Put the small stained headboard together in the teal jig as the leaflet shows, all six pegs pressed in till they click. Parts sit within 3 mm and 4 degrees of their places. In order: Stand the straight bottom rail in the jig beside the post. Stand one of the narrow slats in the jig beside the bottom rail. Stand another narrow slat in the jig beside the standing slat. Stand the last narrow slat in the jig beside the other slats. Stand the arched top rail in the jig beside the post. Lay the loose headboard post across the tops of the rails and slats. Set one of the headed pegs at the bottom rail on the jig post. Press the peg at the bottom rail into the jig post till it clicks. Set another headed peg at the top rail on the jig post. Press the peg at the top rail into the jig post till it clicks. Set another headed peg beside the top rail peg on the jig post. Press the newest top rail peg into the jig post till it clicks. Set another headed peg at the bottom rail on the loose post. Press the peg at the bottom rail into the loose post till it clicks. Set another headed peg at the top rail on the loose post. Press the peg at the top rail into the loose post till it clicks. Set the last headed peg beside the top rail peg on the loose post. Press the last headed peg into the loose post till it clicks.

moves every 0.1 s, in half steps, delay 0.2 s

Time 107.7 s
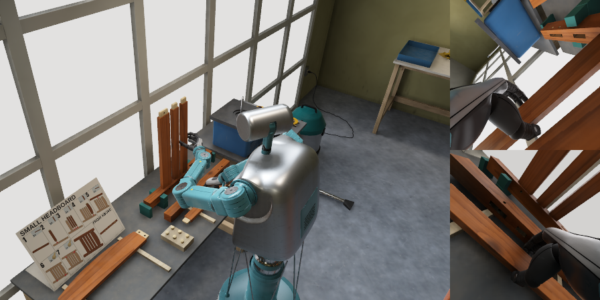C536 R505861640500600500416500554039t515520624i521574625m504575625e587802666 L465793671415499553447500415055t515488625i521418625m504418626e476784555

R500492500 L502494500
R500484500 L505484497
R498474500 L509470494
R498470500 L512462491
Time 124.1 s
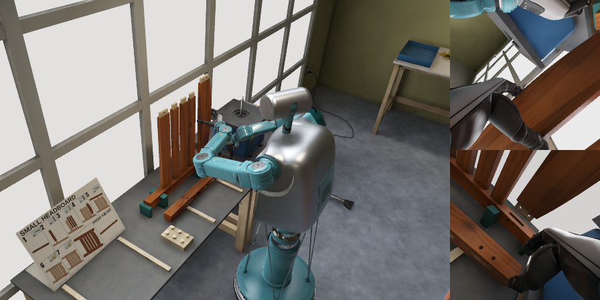C536 R522843706500600500415500553059t515509625i521584626m504584625e611786717 L489778708416500554446500416096t516511623i522391623m505393625e494773593

L498522500
L500518500
L500510498
L500504498
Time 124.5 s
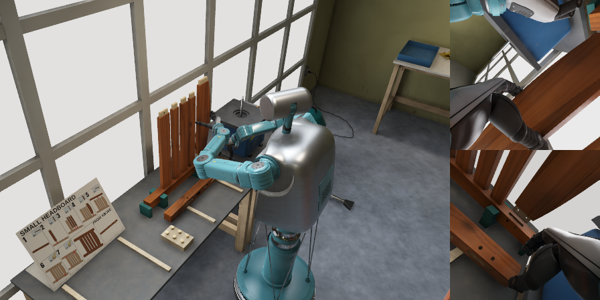C536 R522843706500600500416500554059t515509625i521584626m504584625e611786717 L489783708416500554446500416096t516511623i522391623m505393625e495775593

Lt496466502
hold
hold
L500498500
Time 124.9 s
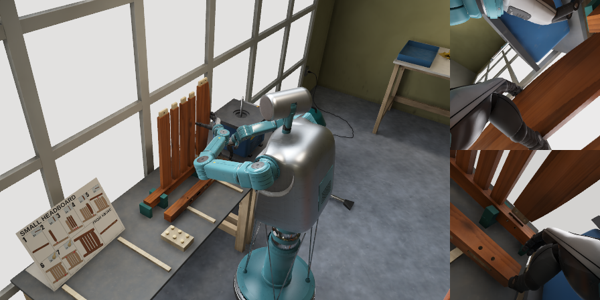C536 R522843706500600500416500554059t515509625i521584626m504584625e611786717 L489784708416500554446500416096t516511623i522391623m505392625e495776593

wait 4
L502502498
L502504498
L502508498
L502510498
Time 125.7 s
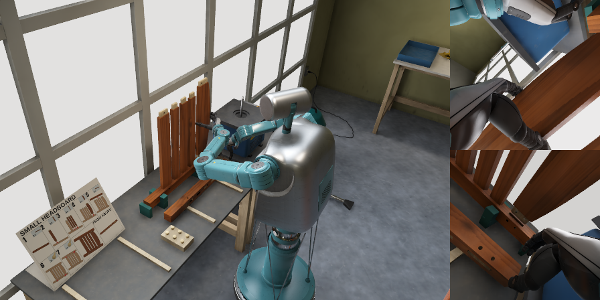C536 R522843706500600500416500554059t515509625i521584626m504584625e611786717 L489784708416500554446500416096t515511623i522391623m505392625e495776593

L502512498
L500514500
L498518500
L500520500
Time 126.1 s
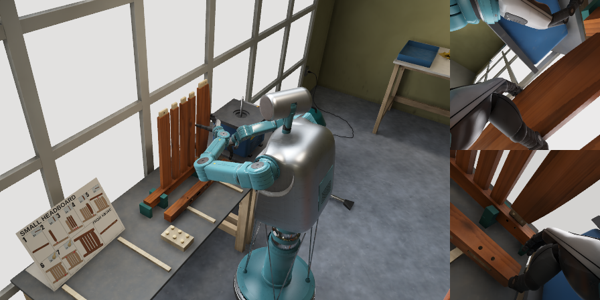C536 R522843706500600500416500554059t515509625i521584626m504584625e611786717 L489787708416500554446500416096t515511623i522391623m505392625e496778592

L500518500500498500500
L500518502
L500514502
L500510500
